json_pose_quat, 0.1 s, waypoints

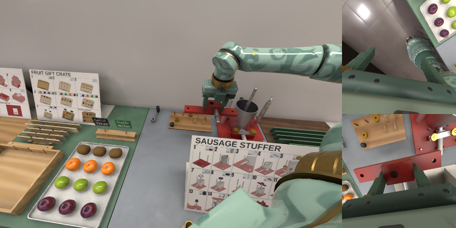R 403 -403 256, 11 -9 -99, -59 -81 1, 60. L 301 442 342, 1 -1 -100, 0 -100 1, 110. Base. Camera 117 -41 625, 63 -36 -69, -49 -87 0
{"right": {"position": [0.403, -0.403, 0.256], "rotation": [0.025, 0.948, -0.311, 0.065], "gripper": 0.060}, "left": {"position": [0.301, 0.442, 0.342], "rotation": [0.003, 1.000, 0.000, 0.003], "gripper": 0.110}, "base": [0.000, 0.000, 0.000]}

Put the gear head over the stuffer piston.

{"right": {"position": [0.396, -0.457, 0.285], "rotation": [0.020, 0.943, -0.325, 0.074], "gripper": 0.050}, "left": {"position": [0.301, 0.443, 0.343], "rotation": [0.000, 1.000, 0.000, 0.000]}}
